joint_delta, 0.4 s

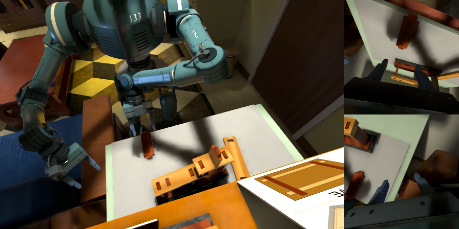R joints 47 38 -44 96 -120 80 -6, 545 -176 141, 32 31 -90, 71 -71 1, 70. L joints 91 12 -113 124 -132 91 -45, 380 26 143, 58 7 -81, -24 97 -9, 72. Torso joints 442. Base. Camera 710 155 705, -57 -1 -82, 8 99 -7

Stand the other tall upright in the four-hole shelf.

R499500500500500499499500 L425414401415403498519500 B500500500
